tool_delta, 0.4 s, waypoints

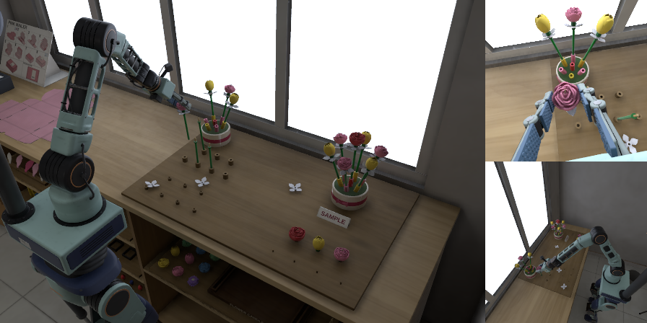R -271 893 1589, 39 76 51, 85 -10 -51, 45. Base. Camera 1152, -2 60 80, 100 3 0

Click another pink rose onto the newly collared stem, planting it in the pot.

R612452539490507474492 B500500500
